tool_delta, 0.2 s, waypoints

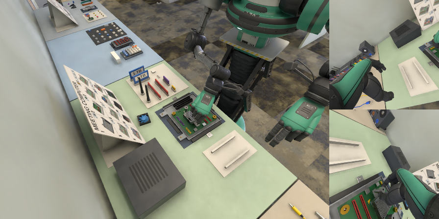R 125 638 435, -20 98 4, -46 -6 -89, 5, tips 15 32 124, 16 60 125, 7 45 63, -10 43 56, -22 42 51. L 338 491 274, -1 100 0, 73 0 68, 68, tips 16 -5 125, 23 -88 126, 6 -89 126, -10 -40 66, -21 -39 59. Base. Camera 703, -4 79 61, 100 5 0

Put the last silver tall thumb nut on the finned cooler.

R500500505500500500495t501510497i501491497m500500500r500500500l501499501 L500500500500500500499t500500500i500500500m500500500r500500500l500500499 B500500500
